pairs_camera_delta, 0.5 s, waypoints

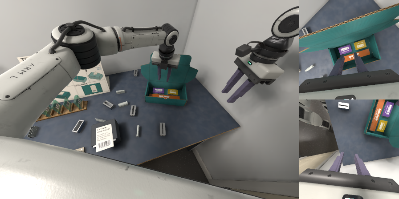R 343 -19 434, -1 64 77, 5 -77 64, 44. L 86 -130 611, 6 45 89, 96 23 -18, 39. Base. Head 12 52. Camera 560, 0 -61 -79

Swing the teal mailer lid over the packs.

R: position x=-1 y=-1 z=+0 | L: position x=-2 y=-1 z=+0 | base forward=+0 left=+0 turn_left=+8.9 | head pan=-0.1 tilt=-0.1
